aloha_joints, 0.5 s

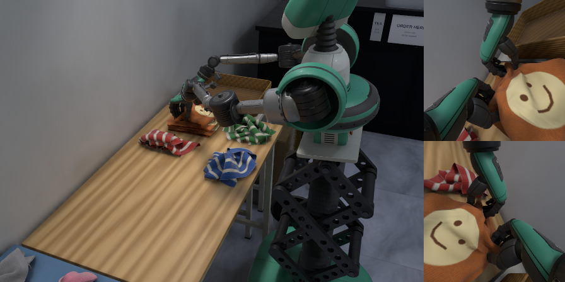R joints 54 46 -52 71 80 -50 -33, 616 -264 65, 7 -1 -100, 75 67 5, 20, tips 13 28 125, 21 63 125, 4 63 125, -13 64 122, -28 66 109. L joints 74 -7 -85 45 51 -43 25, 607 -159 64, 7 0 -100, -80 59 -6, 19, tips 14 -29 125, 21 -63 125, 4 -63 125, -13 -64 122, -27 -65 109. Torso joints 279. Base. Camera -93 1294 978, 31 -78 -55, -94 -35 -3
[1.285, -0.125, -1.482, 0.788, 0.890, -0.756, 0.437, 0.20, 0.014, -0.029, 0.125, 0.021, -0.063, 0.125, 0.004, -0.063, 0.125, -0.013, -0.064, 0.122, -0.027, -0.065, 0.109, 0.941, 0.796, -0.908, 1.243, 1.392, -0.868, -0.570, 0.21, 0.013, 0.028, 0.125, 0.021, 0.063, 0.125, 0.004, 0.063, 0.125, -0.013, 0.064, 0.122, -0.028, 0.066, 0.109, 0.279, 0.000, 0.000, 0.000]

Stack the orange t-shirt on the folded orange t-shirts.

[1.281, -0.131, -1.482, 0.775, 0.892, -0.750, 0.430, 0.34, 0.015, -0.025, 0.125, 0.021, -0.071, 0.125, 0.004, -0.073, 0.125, -0.013, -0.068, 0.122, -0.027, -0.071, 0.109, 0.938, 0.791, -0.907, 1.233, 1.394, -0.864, -0.579, 0.38, 0.015, 0.021, 0.124, 0.021, 0.071, 0.125, 0.004, 0.072, 0.125, -0.013, 0.070, 0.122, -0.028, 0.071, 0.109, 0.279, 0.000, 0.000, 0.000]
